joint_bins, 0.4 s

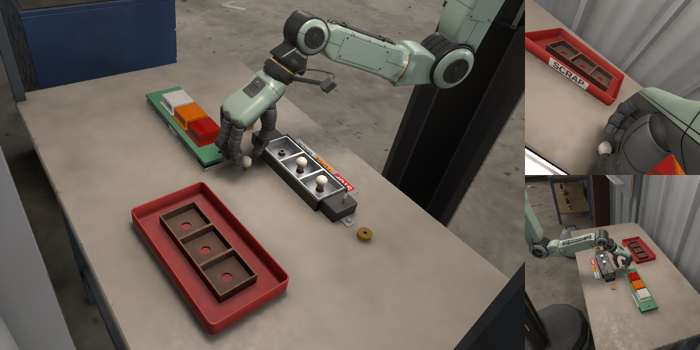R joints 33 2 106 11 -73 -18, 528 -225 49, 0 0 -100, 97 -26 0, 30, tips 19 32 148, 31 81 149, 8 81 150, -13 49 79. Torso joints 761. Base. Camera 1071 214 597, -61 -44 -65, -65 75 10

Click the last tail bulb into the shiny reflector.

128 127 121 129 136 126 71 128 128 128 128 128 128 128 128 128 128 128 128 128 128 128 128
